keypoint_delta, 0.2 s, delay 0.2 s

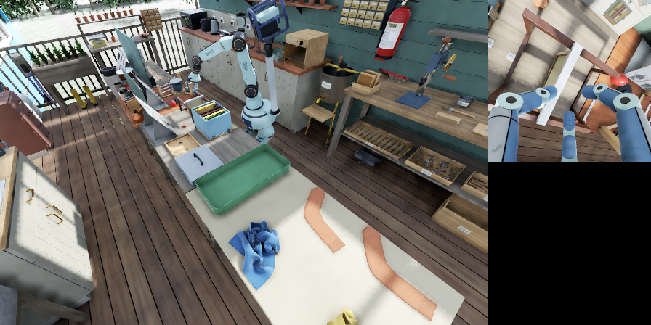R -475 749 1660, -38 92 -2, -56 -22 80, 39, tips 0 -27 147, 24 14 147, -24 13 147. Base. Camera 984, -3 70 71, 100 5 0

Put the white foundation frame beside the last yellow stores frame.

R497504499503501505508504498t500500500i500501499m500500500 B500500500
